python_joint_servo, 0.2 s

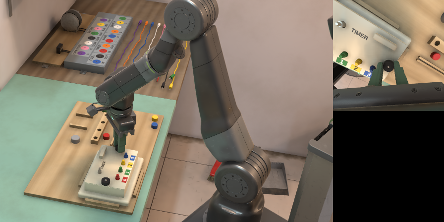R joints -13 33 103 0 44 127, 472 25 83, 0 0 -100, 91 -41 0, 23. Torso joints 452. Base. Camera -423 990 1107, 50 -66 -56, -76 -64 8
arm.servo_j([-0.220, 0.580, 1.792, 0.001, 0.774, 2.209])
arm.gripper.move(0.023)
torso.move(0.452)
base.move(0.000, 0.000, 0.000)

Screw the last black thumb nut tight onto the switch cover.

arm.servo_j([-0.220, 0.581, 1.791, 0.000, 0.773, 2.248])
arm.gripper.move(0.000)
